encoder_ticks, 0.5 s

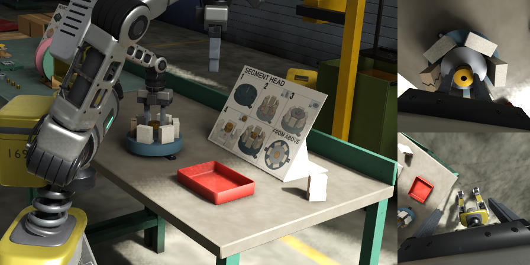R joints 157 -1 -119 63 -20 104 -126, 341 18 485, 0 0 -100, 0 -100 0, 110. L joints 42 117 -82 75 122 -63 31, 136 703 95, 0 0 -100, 98 -19 0, 41. Torso joints 432. Base. Camera 364 -1327 798, -4 94 -34, 100 5 4
3838,2040,695,2765,1820,3231,615,110,2524,3379,1120,2901,3434,1331,2403,41,432,0,0,2048

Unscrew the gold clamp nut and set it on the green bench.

3837,2039,695,2765,1820,3232,615,110,2413,3387,1150,2899,3518,1372,3084,30,432,0,0,2048
